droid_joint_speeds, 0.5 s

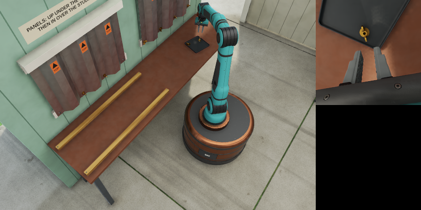R joints 105 6 104 1 70 23, -106 -623 853, 1 0 -100, 78 -62 1, 21. Base. Camera 905 884 2289, -21 -54 -82, -92 40 -3

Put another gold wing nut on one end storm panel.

[0.00, 0.04, 0.15, -0.01, -0.19, -0.08, 0.81, 0.000, 0.000, 0.000]
